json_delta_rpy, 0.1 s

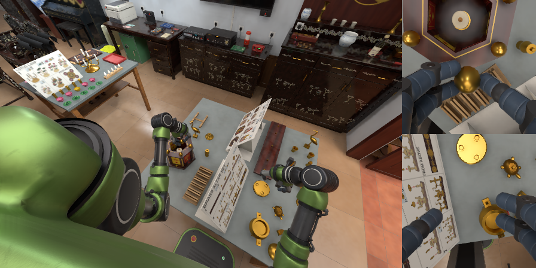R 464 -127 1146, 17 -2 -99, -9 -100 0, 53, tips 0 -36 145, 12 35 146, -12 34 146. L 499 375 1077, 8 7 -99, 73 -68 2, 16, tips 0 17 146, 12 -17 146, -12 -16 147. Base. Head 28 53. Camera 99 36 1820, 53 28 -80, 47 -88 0

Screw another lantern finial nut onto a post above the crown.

{"left": {"position": {"x": 14.1, "y": 17.3, "z": -7.0}, "rotation": {"roll": -0.9, "pitch": 0.6, "yaw": 6.8}, "grip": 0.01}}
